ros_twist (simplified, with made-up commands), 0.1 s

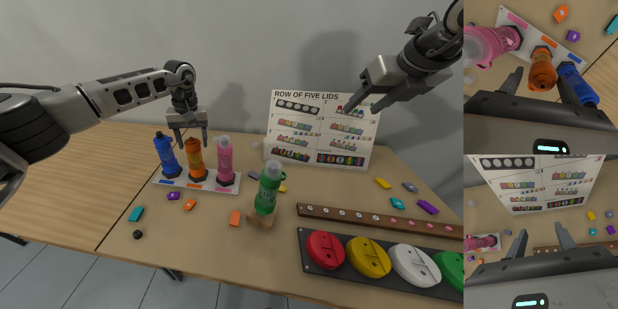R 458 -363 1112, 49 -8 -87, -17 -99 0, 55. L 552 81 965, 0 0 -100, -3 100 0, 68. Base. Head -5 40. Camera 125 -8 1268, 76 -7 -64, -9 -100 0

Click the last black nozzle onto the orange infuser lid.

right_twist: {linear: {x: 0.000, y: 0.000, z: 0.000}, angular: {x: 0.00, y: 0.00, z: 0.00}}
right_gripper: {position: 0.055}
left_twist: {linear: {x: -0.005, y: 0.005, z: 0.070}, angular: {x: 0.00, y: 0.00, z: 0.00}}
left_gripper: {position: 0.068}
cmd_vel: {linear: {x: 0.000, y: 0.000}, angular: {z: 0.00}}
head: {pan: 0.00, tilt: 0.00}
